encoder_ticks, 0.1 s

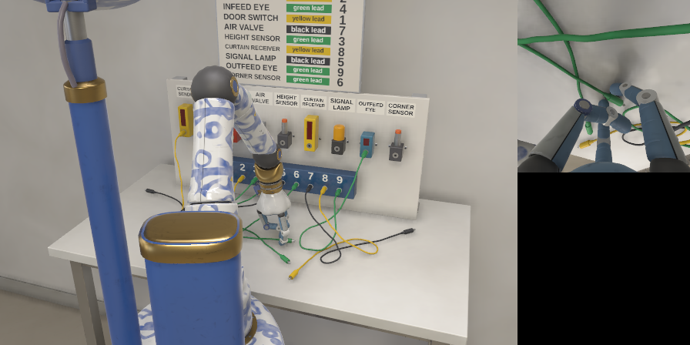R joints -3 30 -22 114 9 37 69, 463 -132 14, -1 -10 -99, -3 -99 10, 28, tips 0 28 103, 16 10 147, -17 10 147. Torso joints 510. Base. Camera -794 -107 781, 91 2 -41, 1 -100 -2
2011,2392,1798,3345,2146,2467,2836,28,0,28,103,16,10,147,-17,10,147,510,0,0,2048

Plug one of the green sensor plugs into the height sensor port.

2014,2389,1799,3347,2144,2466,2830,29,0,28,103,17,11,147,-17,9,146,510,0,0,2048
